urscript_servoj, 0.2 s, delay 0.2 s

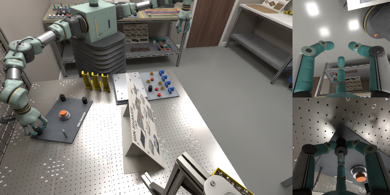R joints 90 80 -104 52 -109 94 -1, 359 -733 52, 0 0 -100, -55 83 0, 22, tips 0 -19 145, 16 9 146, -16 9 146. L joints 110 45 -89 70 -135 139 -137, 556 363 296, 0 0 -100, -35 -94 0, 37, tips 0 27 146, 23 -13 147, -23 -13 146. Torso joints 323. Base. Camera 1054 -821 767, -39 61 -69, 81 59 6
servoj([1.5641, 1.3990, -1.8093, 0.9007, -1.9105, 1.6462, -0.0220]) # right
rq_move(216) # right
set_thumb([0.000, -0.019, 0.145]) # right
set_index([0.016, 0.009, 0.146]) # right
set_middle([-0.016, 0.009, 0.146]) # right
servoj([1.9140, 0.7864, -1.5570, 1.2164, -2.3523, 2.4238, -2.3998]) # left
rq_move(189) # left
set_thumb([0.000, 0.027, 0.146]) # left
set_index([0.023, -0.013, 0.147]) # left
set_middle([-0.023, -0.013, 0.146]) # left
set_torso([0.323])
set_base([0.000, 0.000, 0.0000])

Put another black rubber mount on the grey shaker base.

servoj([1.5299, 1.3948, -1.8065, 0.8941, -1.8771, 1.6082, -0.0116]) # right
rq_move(242) # right
set_thumb([0.000, -0.008, 0.140]) # right
set_index([0.003, 0.001, 0.139]) # right
set_middle([-0.003, 0.002, 0.139]) # right
servoj([1.9146, 0.7853, -1.5583, 1.2149, -2.3522, 2.4251, -2.4009]) # left
rq_move(188) # left
set_index([0.022, -0.013, 0.146]) # left
set_base([0.000, 0.000, 0.0006])
